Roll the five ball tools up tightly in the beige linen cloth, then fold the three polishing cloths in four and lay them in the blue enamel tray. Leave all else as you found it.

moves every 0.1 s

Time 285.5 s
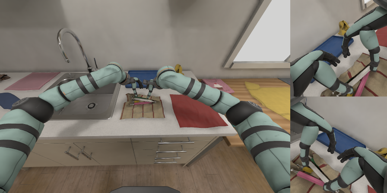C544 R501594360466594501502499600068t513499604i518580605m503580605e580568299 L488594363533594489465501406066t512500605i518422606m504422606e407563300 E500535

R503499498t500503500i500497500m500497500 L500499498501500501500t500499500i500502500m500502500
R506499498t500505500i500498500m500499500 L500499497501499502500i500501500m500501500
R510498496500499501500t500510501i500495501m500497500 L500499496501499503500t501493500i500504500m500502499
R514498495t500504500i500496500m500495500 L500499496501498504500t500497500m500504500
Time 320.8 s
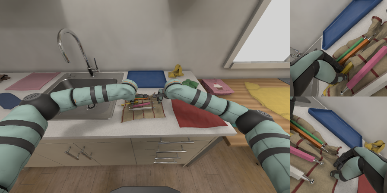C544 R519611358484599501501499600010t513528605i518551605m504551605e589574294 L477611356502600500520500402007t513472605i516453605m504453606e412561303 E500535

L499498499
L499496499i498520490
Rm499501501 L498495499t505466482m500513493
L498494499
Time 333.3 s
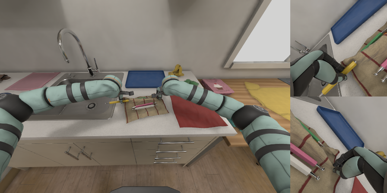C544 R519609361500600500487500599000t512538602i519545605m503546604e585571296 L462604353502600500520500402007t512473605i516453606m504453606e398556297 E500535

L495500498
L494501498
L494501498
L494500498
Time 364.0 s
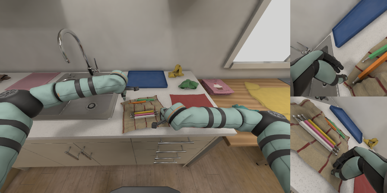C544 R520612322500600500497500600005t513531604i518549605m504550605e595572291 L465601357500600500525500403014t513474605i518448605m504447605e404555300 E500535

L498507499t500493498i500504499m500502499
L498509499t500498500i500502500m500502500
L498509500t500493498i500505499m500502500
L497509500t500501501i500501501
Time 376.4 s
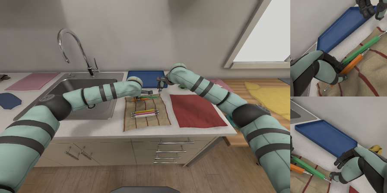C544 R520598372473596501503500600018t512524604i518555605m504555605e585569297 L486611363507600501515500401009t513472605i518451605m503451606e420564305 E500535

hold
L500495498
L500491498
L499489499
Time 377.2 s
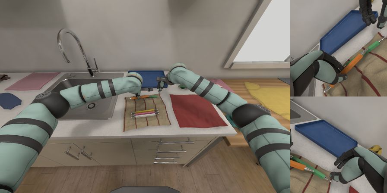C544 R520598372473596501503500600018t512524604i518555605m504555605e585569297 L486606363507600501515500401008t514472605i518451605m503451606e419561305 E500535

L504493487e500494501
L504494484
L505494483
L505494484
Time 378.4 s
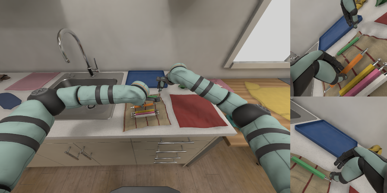C544 R520598372473596501503500600018t512524604i518555605m504555605e585569297 L492604343507600501515500401008t514472605i518451605m503451606e419558305 E500535

hold
hold
L500501497
L500504495
L500505495
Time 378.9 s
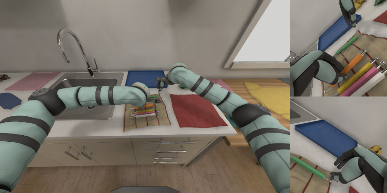C544 R520598372473596501503500600018t512524604i518555605m504555605e585569297 L492605342507600501515500401008t514472605i518451605m503451606e419558305 E500535

L500505496
L500504497
L500502499
L500501499
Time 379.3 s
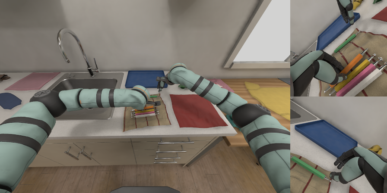C544 R520598372473596501503500600018t512524604i518555605m504555605e585569297 L492608342507600501515500401008t514472605i518451605m503451606e419560305 E500535

L499501499
hold
Lt500495498i500502499m500503499
L500499499t500498500i500501500m500501500
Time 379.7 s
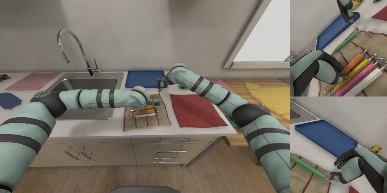C544 R520598372473596501503500600018t512524604i518555605m504555605e585569297 L492608342507600501515500401008t514472605i518451605m503451606e419560305 E500535

Lt500501500i500499500m500499500
Lt500501500i500499500m500499500
Lt500503500i500498500m500497500
Lt500502500m500498500
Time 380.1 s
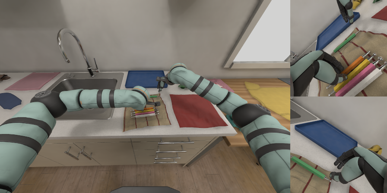C544 R520598372473596501503500600018t512524604i518555605m504555605e585569297 L492608342507600501515500401011t514473605i518450605m503450606e419560305 E500535

Lt500503500i500498500m500498500
Lt500505500i500497500m500497500
Li500497500m500497500
Lt500502500
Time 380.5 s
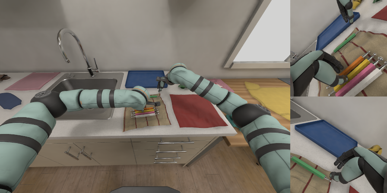C544 R520598372473596501503500600018t512524604i518555605m504555605e585569297 L492608342507600501515500401017t513477605i518447605m503447606e419560305 E500535

L499498498i500498500m500497500
L499493498
L500488499i500498500
L500486499t499500500
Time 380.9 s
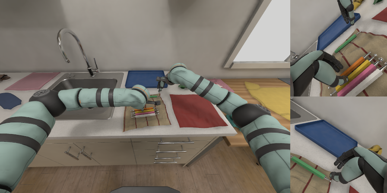C544 R520598372473596501503500600018t512524604i518555605m504555605e585569297 L492606342507600501515500401021t513478605i518445605m503444606e419559305 E500535

L498486498t499502500i500497501m500498500
L489488495500501499500
L479490491500503498500t500502500i500498500
L474491490501503497500t500502500i500499500m500498500
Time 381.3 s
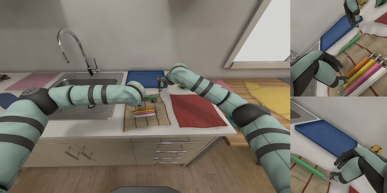C544 R520598372472596501503500600018t512524604i518555605m504555605e584569297 L487601340509600501513500401025t513479605i518442606m503442606e412556303 E500535

L474491490501503497500
L475491489500503497500t500502500i500498500m501498500
L477492490500503497500
L486495494
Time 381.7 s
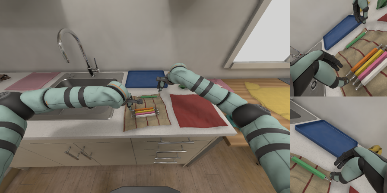C544 R520598372473596501503500600018t512524604i518555605m504555605e585569297 L477598336514599502509501400029t512481605i518440606m504440606e399555297 E500535

hold
hold
hold
L500498499
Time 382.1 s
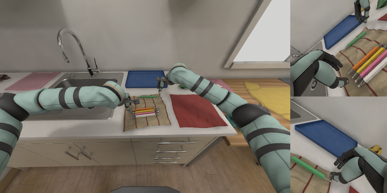C544 R520598372473596501503500600018t512524604i518555605m504555605e585569297 L476598336514599501508500400029t512482605i518440606m504440606e398555296 E500535

R498499498 L499498498t500501500i499499500m500499500
R490502497500498496500 L494497495
R482506497500497492500 L489496492500500499500t500502500i500498500
R479508497501497491500t501504499i500498499m500498499 L487496491m500499499
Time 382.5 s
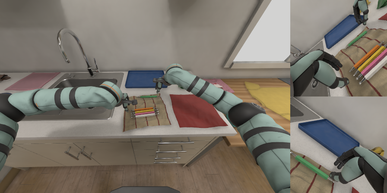C544 R516600371478598500501500600018t512524604i518555605m504555605e581569299 L473597334514599502508500400031t512482605i517439606m504439606e395554295 E500535

R478508497501497491500t500499500i500501500m500499500 L487496491500500499500t500502500m500498499
R478508496500498491500t501503500i500498500m500499500 L488496490500500499500
R480508496500498492500t500499501i500500501 L488496490500500499500i500499500
R487509497500498495500t500502500i500499500m500499500 L488496491500500499500
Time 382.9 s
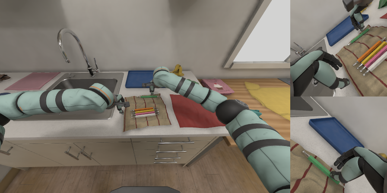C544 R508604370490600500497500600015t513526604i518554605m504554605e571569302 L468596331516599502508500400034t512484605i518438606m504437605e389553290 E500535

R493509498t500499500m499500500 L489496491500500499500
R496509499m500501500 L494496494
R497508499m500501500
R499507499
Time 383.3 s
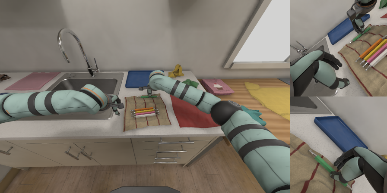C544 R504609370493600499496500600016t513525604i518553605m503554605e568571302 L464595328517598502508500400035t512484605i518437606m504437605e386552287 E500535

R500505499 L501499499
R500503499
R500502498
R501501498
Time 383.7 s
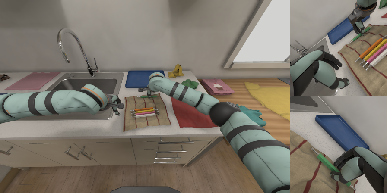C544 R504611370493600499496500600016t513525604i518553605m503554605e568572302 L464595328517599502508500400035t512484605i518437606m504437605e385552287 E500535

hold
Rt500504499i500498500m500499500
Rt501508498i500496499m500498500
hold
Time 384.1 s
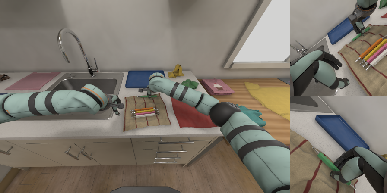C544 R504611370493600500496500600012t513528603i518552605m504552604e568572302 L464595328517599502508500400035t512484605i518437606m504437605e386552288 E500535

Rt500502499i500498499
Rt500501500i500499500
L502498499
hold
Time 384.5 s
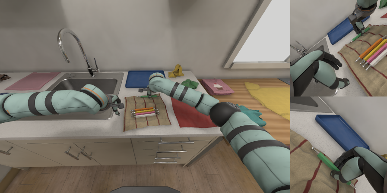C544 R504611370493600500496500600011t513528604i518552605m503552604e568572302 L464595328517598502508500400035t512484605i518437606m504437605e386552288 E500535

hold
Rt500501500
Rt500500501i499500500
Rt500504499i500498499m500499500
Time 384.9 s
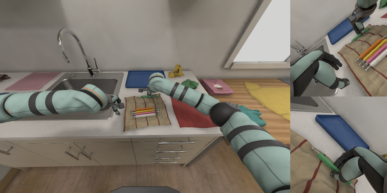C544 R504611370493600500496500600012t513527604i518552605m503552604e568572302 L465595328517599502508500400035t512484605i518437606m504437605e386552288 E500535

Rt501506498i500496499m500498500
Rt501507498
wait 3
Ri500496499
hold
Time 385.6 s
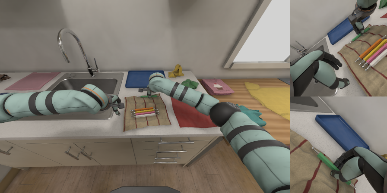C544 R504611370493600500496500600010t513529604i518551605m503551605e568572302 L465595328517599502508500400035t512484605i518437606m504437605e386552288 E500535

hold
R501495499
R501491499
R500489499
R500489498
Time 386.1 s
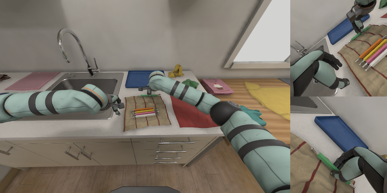C544 R504609370493600499496500600010t513529604i518551605m503552605e568571302 L465595328517599502508500400035t512484605i518437606m504437605e386552288 E500535

R501489498
R500490498
R498492492500499500500
R496493485500498500500e505497499
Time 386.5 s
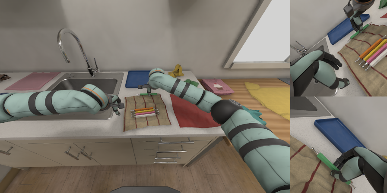C544 R503605369493600499495500600010t513529604i518551605m503552605e568570302 L465595328517599502508500400035t512484605i518437606m504437605e386552288 E500535

R495494482500498500500e505497499
R494494481500498500500
R494495481500497500500
R495496481
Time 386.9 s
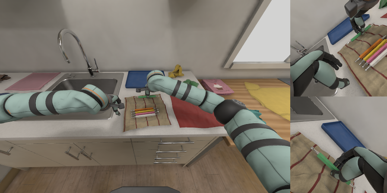C544 R500604361493600500492500600010t513529604i518551605m503552605e571569302 L465595328517599502508500400035t512484605i518437606m504437605e386552288 E500535

R495498482500498500500
R494499482
R494500482
R494500482
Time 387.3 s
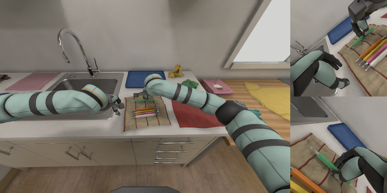C544 R498604355493600500490499599010t513529604i518551605m503552605e572570302 L465595328517599502508500400035t512484605i518437606m504437605e386552288 E500535

R494500482499499500500
R495501483
R497500489500499500500
hold
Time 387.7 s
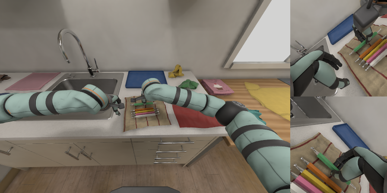C544 R495604348493600500489500599010t513529604i518551605m503552605e572571301 L465595329517599502508500400035t512484605i518437606m504437605e386552288 E500535

hold
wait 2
R501498499
R502498499
hold
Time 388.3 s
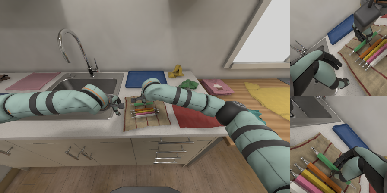C544 R495604348493600499489500599010t513529604i518551605m503552605e572571301 L465595329517599502508500400035t512484605i518437606m504437605e386552288 E500535

hold
hold
R500501498
R500504496
R500504496
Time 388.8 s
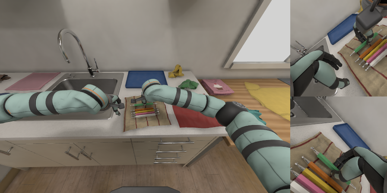C544 R495606347493600499489500599010t513529604i518551605m503552605e572571301 L465595329517599502508500400035t512484605i518437606m504437605e386552288 E500535

R500504497
R500503497
R501502498
R501502499
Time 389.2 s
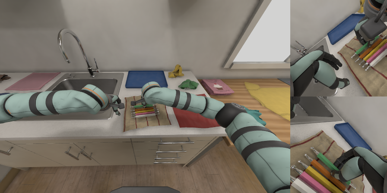C544 R495608346493600499488500599010t513529604i518551605m503552605e572573301 L465595329517599502508500400035t512484605i518437606m504437605e386552288 E500535

R501502499
hold
Rt500505499
Rt500502500i500499500m500499500
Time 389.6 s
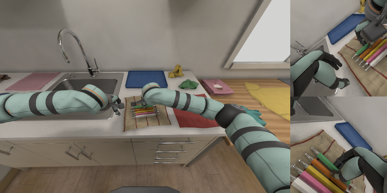C544 R495609346493600499488500599010t513529604i518551605m503552605e572573301 L465595329517599502508500400035t512484605i518437606m504437605e386552288 E500535

Rt500499500i500501500m500501500
Rt500499500i500501500m500502500
Rt500498500i500502500m500502500
Rt500498500m500502500
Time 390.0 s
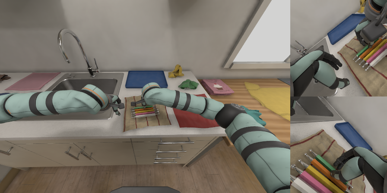C544 R495609346493600499489500599012t513528604i518552605m503553605e572573301 L465595329517599502508500400035t512484605i518437606m504437605e386552288 E500535

Rt500498500
Rt500498500
R500498499t500497500i500502500m500502500
R500493499t500497500
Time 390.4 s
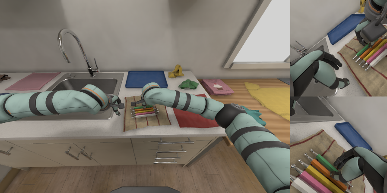C544 R495609346493600499489500599015t513526604i518554605m503554605e572573301 L465595329517599502508500400035t512484605i518437606m504437605e386552288 E500535

R501487499t500497500i500502500m500502500
R501485499t500497500i500502500m500502500
R502485498t500497500i500503500m500502500
R511487492500500502500t500497500i500503500m500503500
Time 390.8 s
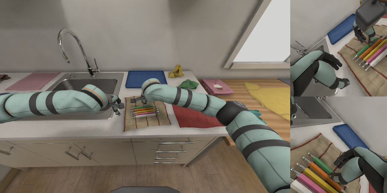C544 R495603346493600499489500599022t513522604i518557605m503557605e573570301 L465595329517599502508500400035t512484605i518437606m504437605e386552288 E500535

R521490487500500503500t500497500i499503500
R526491485499500503500t500496500i499503500m500503500
R527490484499500503500i500503500m500503500
R526491484499500504500t500496500i500503500m500503500
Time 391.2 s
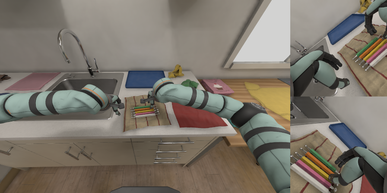C544 R505599340488599499489500599030t513518604i518561605m503561605e584569297 L465595329517598502508500400035t512484605i518437606m504437605e386552288 E500535

R525491485499500504500i500503500m500503500
R525491485499500503500t500497501i500503500m500503500
R523492485499500502500
R514494491
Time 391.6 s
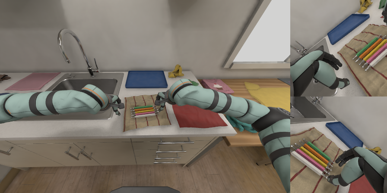C544 R515596335483599499489500599036t512515604i518564605m503564605e597567291 L465595329517598502508500400035t512484605i518437606m504437605e386552288 E500535

R505497497
R500498499500500500500
hold
hold
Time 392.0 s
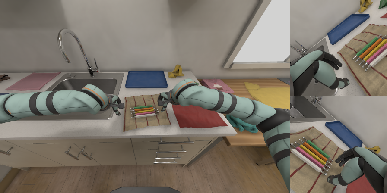C544 R517595333483599498489500599038t512514605i518564605m503565605e598567290 L465595329517599502508500400035t512484605i518437606m504437605e386552288 E500535

Lt500504500i499496500m500503499
Lt500511501i498487501m500516489
Lt500519500i496480500m500523476
Lt501521499i496481498m501521464
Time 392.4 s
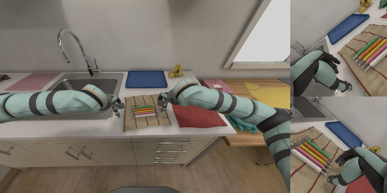C544 R517595333483599498489500599038t512514605i518564605m503565605e598567290 L464595329517599502508500400047t512498605i515420606m504457587e386552288 E500535

Lt501516498i497487497
Lm501502485
Lm501501493
Lm500500496
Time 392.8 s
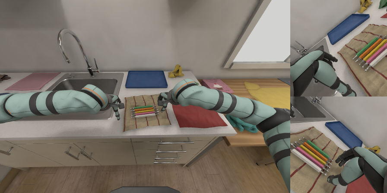C544 R517595333483599498489500599038t512514605i518564605m503565605e598567290 L465595329517599502508500400060t513510603i513411604m505463564e386552288 E500535

hold
Rt500497500i499504501m500496498 Lm500500499
Rt500490501i498512502m500483489
Rt500481500i496517500m501477476
Rt500479498i496519497m502478465
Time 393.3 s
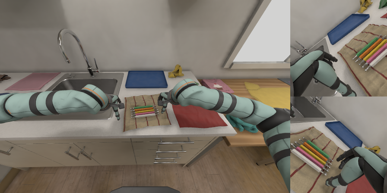C544 R517595333483599498489500599045t512504606i516576607m504548593e598567290 L465595329517599502508500400061t513510603i513411604m505463562e386552288 E500535

Rm502489471
Rm501496483
Rm500499493
hold
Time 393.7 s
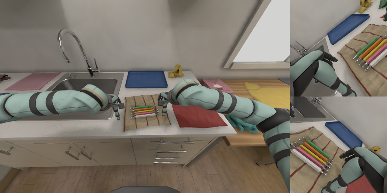C544 R517595333483599498489500599060t512490603i513589604m505537564e598567290 L465595329517599502508500400061t513510603i513411604m505463562e386552288 E500535

Rt501501500i500499500 Li500501500
R501499498500498500500 L500499498500503500500t500498501i500503501
R502499497500494500500t500503501i500496501 L501499497500507501500t500490503i500509503m500500498
R502498496501491499500t500502501i500498501 L503498496500508501500t500499500i500503501m500501500
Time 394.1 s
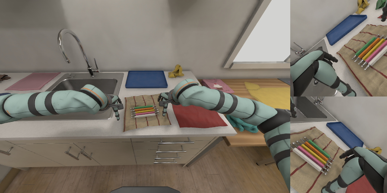C544 R517596333483599498486500599058t513491604i513587604m505536563e599567289 L465596328517599501505500400059t513509604i513413604m505463562e385553287 E500535

R502498496501490499500i500498501 L503498495501509501500t499500500m500500501
R502499496501490499500t500502501i500498501 L502498495501509501500t500499500i500501500m500500501
R502499496501490499500t500501500i500499500 L502499496500509501500t500493501i500506501m500500499
R503498496500491499500t500502500i500498500 L503499496500509501500t500497500i500502500m500499500
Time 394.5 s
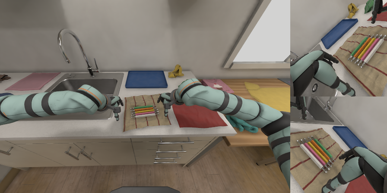C544 R518595332485599497471499596054t513493604i513585605m505536563e601568287 L466595327515599500491501400052t513505605i513417606m505464563e384553286 E500535

R503499496500491499500t500509502i500492502m500500498 L503499496500509501500t500494501i500506501m500500499
R502499496501490499500t500502500i500501499m500501500 L502499496500509501500t500500499i500500499m500500501
R502498496501490499500t500502500i500501499 L502498496501509501500t500497500i500503500m500501500
R502498496500491499500i500502499m500500501 L503498495501509501500t500488501i500511501m500500498
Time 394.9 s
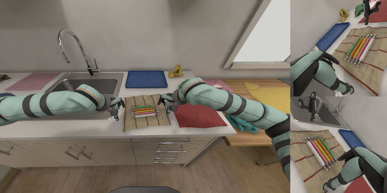C544 R519595330488599495455499589047t513498605i513579607m505537562e603568285 L467595325513599498475501403045t513500605i513422606m505464562e382554285 E500535

R502499496500491498500t500502499i500502498 L503498495500509502500t500499500i499500500m500499500
R502499495501490499500i500503498 L502499496500509502500t500494500i500506500m500500499
R502498496501490499500t500503499 L502499496501509501500t500505499i500495499m500500501
R502498496500491499500t500504500i500497500 L503498496501508501500t500501499i500499499
